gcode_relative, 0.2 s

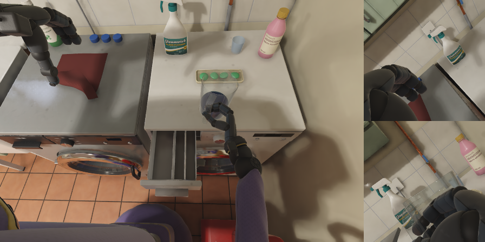R 499 -324 118, 52 85 -14, 86 -51 7, 4, tips 18 33 106, 26 53 107, 7 53 107. L 455 -37 397, 0 0 -100, -100 0 0, 83, tips 17 11 104, 26 -92 107, 7 -92 107. Camera 198 -274 634, 46 5 -88, 2 -100 -5

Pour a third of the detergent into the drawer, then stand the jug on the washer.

T1 G91 G1 X-31.8 Y12.7 Z17.6 A0.1 B1.9 C3.2 S0.0
